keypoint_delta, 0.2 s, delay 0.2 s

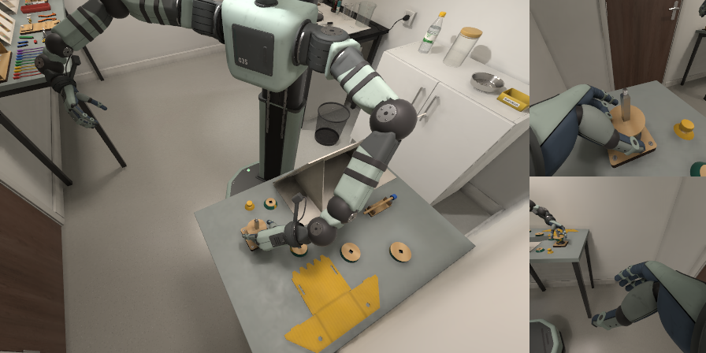R -545 520 658, 71 71 1, 0 1 -100, 63, tips 13 1 105, 17 77 106, 3 77 105, -11 77 103. L -9 647 311, -39 71 59, 85 2 53, 48, tips 13 2 105, 12 -81 105, 5 -37 61, -9 -34 54. Base. Camera 701, 1 79 62, 100 -2 0

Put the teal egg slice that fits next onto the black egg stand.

R500500500500500505500500496t500500500i500500500m500501500r500500500 L517472488485501494497501492t500500500i500500500m500500501r500500501 B500500500
